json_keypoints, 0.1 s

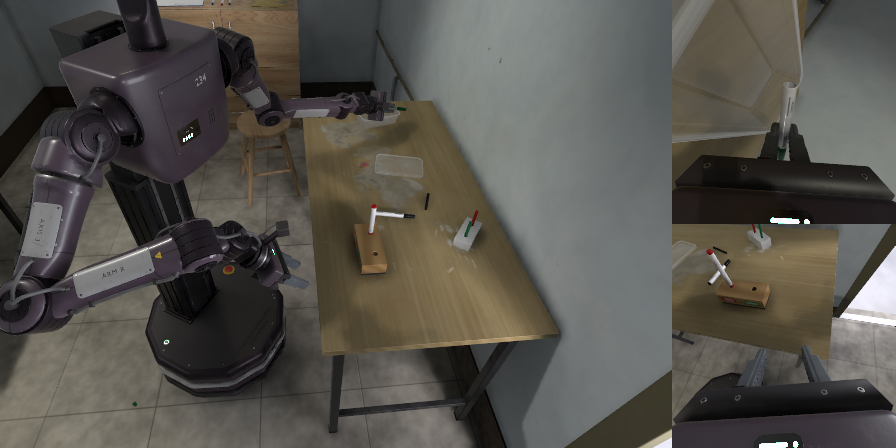R 452 -115 888, 44 48 -76, 74 -68 0, 50. L 332 862 795, 36 84 -40, -14 47 87, 13. Base. Camera 751 -598 1614, -28 65 -71, 90 43 3
{"right": {"points": [399.7, -173.0, 979.1, 426.6, -91.7, 888.1, 478.1, -138.8, 887.9]}, "left": {"points": [289.4, 760.8, 843.4, 330.1, 869.7, 809.6, 334.7, 854.2, 781.1]}, "base": [0.0, 0.0, 0.000]}

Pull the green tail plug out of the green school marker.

{"right": {"points": [392.7, -192.4, 974.4, 419.3, -114.0, 880.7, 470.0, -162.1, 880.9]}, "left": {"points": [287.2, 763.3, 840.4, 328.9, 869.3, 801.5, 333.9, 859.1, 784.4]}, "base": [0.0, 0.1, 0.000]}
